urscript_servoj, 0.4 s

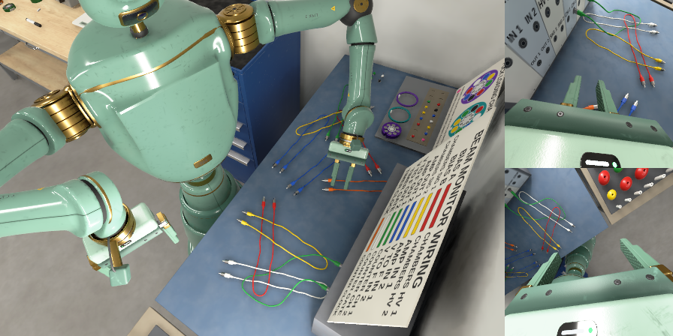R joints 120 48 -100 109 -108 115 -159, 419 -223 405, 0 0 -100, 0 -100 0, 110. L joints 101 70 -148 105 3 14 -126, 407 313 110, 41 -59 -70, -83 -56 -1, 29. Torso joints 427. Base. Camera 749 -115 993, -52 23 -82, 55 83 -11
servoj([2.0941, 0.8446, -1.7493, 1.8955, -1.8934, 2.0066, -2.7722]) # right
rq_move(0) # right
servoj([1.7570, 1.2284, -2.5769, 1.8292, 0.0501, 0.2443, -2.2015]) # left
rq_move(188) # left
set_torso([0.427])
set_base([0.000, 0.000, 0.0000])

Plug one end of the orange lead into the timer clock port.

servoj([2.0963, 0.8444, -1.7490, 1.8946, -1.8927, 2.0088, -2.7738]) # right
servoj([1.5827, 1.2007, -2.4107, 1.6012, -0.3496, 0.6665, -2.2552]) # left
rq_move(179) # left
set_torso([0.426])
